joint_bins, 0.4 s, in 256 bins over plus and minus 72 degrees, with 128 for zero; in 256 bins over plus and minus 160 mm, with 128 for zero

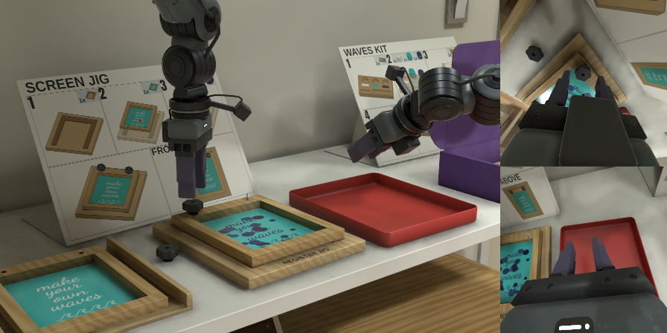R joints 41 46 -102 113 37 -56 -122, 459 -133 124, 78 13 -62, 16 -99 0, 34. L joints 87 21 -128 78 -51 4 -161, 519 183 89, 0 0 -100, 76 -65 0, 50. Torso joints 687. Base. Camera -548 622 450, 85 -44 -27, -46 -89 -1

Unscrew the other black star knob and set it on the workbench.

128 128 128 128 128 128 128 93 128 127 126 127 130 129 121 135 128 128 128 128
